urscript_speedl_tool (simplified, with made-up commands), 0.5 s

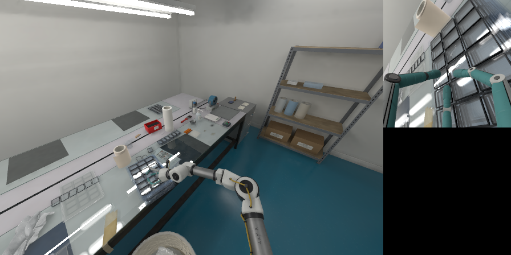R -298 794 542, -79 53 31, 49 85 -20, 27, tips 0 -20 200, 17 10 200, -17 10 200. Base. Head -35 35. Camera 942, 0 57 82, 100 0 0

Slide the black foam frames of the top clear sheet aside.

speedl(in_tool([-0.006, 0.020, 0.002, 0.00, -0.02, -0.01]), a=5)
rq_move(215)
set_thumb([0.000, 0.000, 0.000])
set_index([0.000, 0.000, 0.000])
set_middle([0.000, 0.000, 0.000])
set_base([0.000, 0.000, 0.000])
set_head([0.00, 0.00])
